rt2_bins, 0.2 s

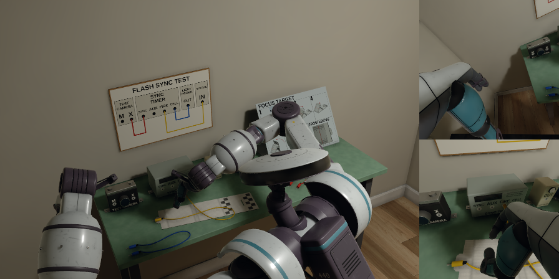R 717 -44 58, 28 42 -86, 66 -74 -14, 11, tips 24 36 133, 26 80 135, 9 54 93. L 592 424 325, 0 0 -100, -100 0 0, 119, tips 22 14 152, 30 -130 154, 6 -130 154. Base. Camera -387 816 1162, 62 -61 -50, -72 -69 -6

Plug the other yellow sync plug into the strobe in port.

0 129 138 128 124 116 155 232 128 128 128 128 128 128 128 128 128 128 128 128 128 128 128 0 128 128 128 128 128 128 128 128 128 128 128 128
